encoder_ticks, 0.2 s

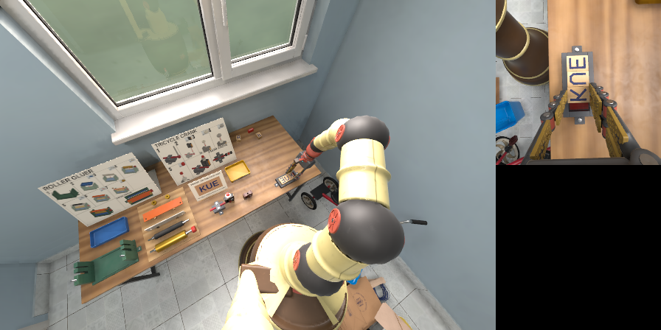R joints 11 19 60 71 19 44 29, 518 -32 53, -17 27 -95, 82 57 1, 43. Torso joints 265. Base. Camera 44 197 989, 48 5 -88, 11 -99 0
2176,2270,2728,2859,2265,2549,2373,43,265,0,0,2048

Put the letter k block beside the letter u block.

2177,2270,2728,2859,2266,2550,2373,58,265,0,0,2048
